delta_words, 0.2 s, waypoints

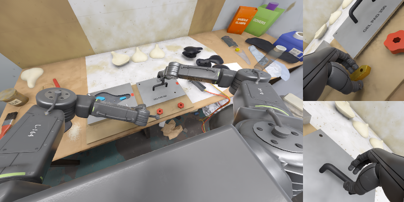R 66 526 483, 0 100 0, -35 0 94, 25, tips 13 21 104, 20 58 105, 5 58 105, -9 34 55, -18 33 50. L -48 601 279, 0 100 0, 14 0 -99, 23, tips 13 -21 104, 20 -58 105, 5 -57 105, -8 -34 56, -18 -33 50. Camera 635, 0 85 53, 100 0 0

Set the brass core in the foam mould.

R right 0 close 1t500500500i500500500m500500500l500500500 L down 2 close 7t500497500i500504500m500505500r500500500l500500500
